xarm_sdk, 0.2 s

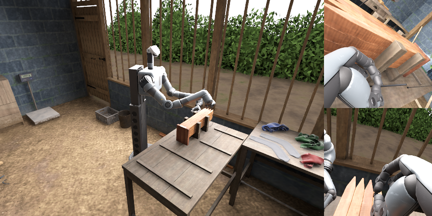R 652 -26 1024, -23 36 -90, 58 80 17, 0, tips 17 36 107, 25 54 109, 6 44 66, -13 42 58. L 503 31 904, -62 -74 -25, -78 61 15, 0, tips 16 -40 108, 24 -49 109, 6 -45 63, -14 -43 56. Base. Camera 719 -1724 1815, -27 86 -44, 95 30 0
right.set_servo_cartesian([652.4, -25.6, 1024.0, 169.2, -23.0, 148.4])
right.set_gripper_position(0)
right.move_thumb(17.5, 35.8, 106.9)
right.move_index(24.6, 54.2, 109.3)
right.move_middle(5.6, 44.1, 65.5)
right.move_ring(-13.5, 42.2, 58.2)
left.set_servo_cartesian([503.3, 31.3, 904.4, 149.3, -73.2, -98.3])
left.set_gripper_position(0)
left.move_thumb(16.3, -40.5, 108.0)
left.move_index(24.1, -48.9, 108.7)
left.move_middle(5.6, -45.2, 63.2)
left.move_ring(-13.5, -42.5, 56.0)
base.move(0.0, 0.0, 0.0)

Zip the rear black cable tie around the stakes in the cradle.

right.set_servo_cartesian([630.3, -9.4, 1022.9, 174.7, -16.0, 148.5])
right.set_gripper_position(1)
right.move_thumb(18.2, 38.9, 105.9)
right.move_index(24.6, 50.3, 107.2)
right.move_middle(5.6, 44.1, 65.4)
right.move_ring(-13.2, 41.5, 58.9)
left.set_servo_cartesian([511.5, 31.0, 907.2, 123.5, -73.3, -64.9])
left.move_thumb(18.8, -49.2, 103.3)
left.move_index(23.2, -41.1, 103.6)
left.move_middle(5.6, -45.0, 63.7)
left.move_ring(-13.3, -41.8, 56.7)
